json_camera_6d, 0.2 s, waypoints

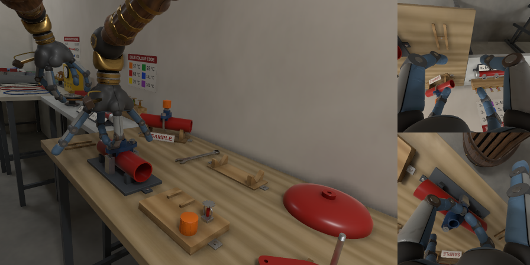R -260 39 699, -10 96 28, -65 -27 71, 13, tips 0 -16 163, 135 0 167, 1 16 163, -130 0 169. L -494 -164 916, 9 77 63, -100 9 3, 110, tips 0 65 179, 64 0 179, 0 -65 179, -65 0 178. Base. Camera 1238, 9 -95 -29
{"right": {"position": [-0.260, 0.039, 0.699], "rotation": [-0.756, 0.113, -0.644, -0.647, -0.274, 0.712], "gripper": 0.013, "thumb": [0.000, -0.016, 0.163], "index": [0.135, 0.000, 0.167], "middle": [0.001, 0.016, 0.163], "ring": [-0.130, 0.000, 0.169]}, "left": {"position": [-0.494, -0.164, 0.916], "rotation": [0.034, 0.628, -0.777, -0.995, 0.093, 0.031], "gripper": 0.110, "thumb": [0.000, 0.065, 0.179], "index": [0.064, 0.000, 0.179], "middle": [0.000, -0.065, 0.179], "ring": [-0.065, 0.000, 0.178]}, "base": [0.000, 0.000, 0.000]}

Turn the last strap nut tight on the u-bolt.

{"right": {"position": [-0.260, 0.040, 0.700], "rotation": [-0.967, -0.020, -0.254, -0.238, -0.294, 0.926], "gripper": 0.000, "thumb": [0.000, -0.009, 0.158], "index": [0.133, 0.000, 0.168], "middle": [-0.001, 0.006, 0.155], "ring": [-0.123, 0.000, 0.174]}, "left": {"position": [-0.494, -0.164, 0.917], "rotation": [0.034, 0.629, -0.777, -0.995, 0.092, 0.031], "gripper": 0.110, "thumb": [0.000, 0.064, 0.179], "index": [0.065, 0.000, 0.179], "middle": [0.000, -0.065, 0.179], "ring": [-0.065, 0.000, 0.179]}, "base": [0.000, 0.000, 0.000]}
